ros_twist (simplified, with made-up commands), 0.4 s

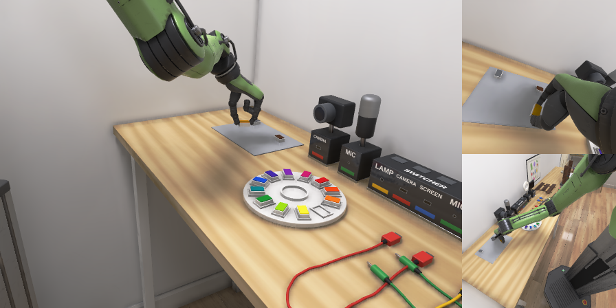R 436 -461 919, 8 6 -100, 31 -95 -3, 15, tips 15 26 124, 15 66 125, 7 45 62, -10 43 56. Base. Camera -524 -526 1245, 91 9 -41, 12 -99 3

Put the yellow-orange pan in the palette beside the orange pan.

twist: {linear: {x: -0.108, y: -0.041, z: 0.019}, angular: {x: -0.01, y: 0.02, z: -0.72}}
gripper: {position: 0.000}
thumb: {thumb_x: 0.000, thumb_y: 0.000, thumb_z: 0.000}
index: {index_x: 0.000, index_y: 0.000, index_z: 0.000}
middle: {middle_x: 0.000, middle_y: 0.000, middle_z: 0.000}
ring: {ring_x: 0.000, ring_y: 0.000, ring_z: 0.000}
cmd_vel: {linear: {x: 0.000, y: 0.000}, angular: {z: 0.000}}
